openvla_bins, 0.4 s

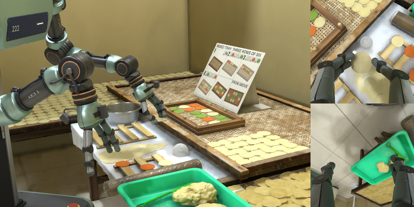R -133 137 1109, 24 95 21, 28 -27 92, 126, tips 0 -75 146, 12 74 147, -12 74 147. L 12 55 1717, 52 85 9, -44 36 -82, 43, tips 0 31 145, 12 -26 145, -12 -34 147. Base. Camera 653, -5 -96 -27

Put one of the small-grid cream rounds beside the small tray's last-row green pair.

128 128 128 128 128 128 255 128 128 128 128 128 128 128 128 128 161 106 192 126 98 119 57 128 128 128 128 128 128 128 128 128 128 128 128
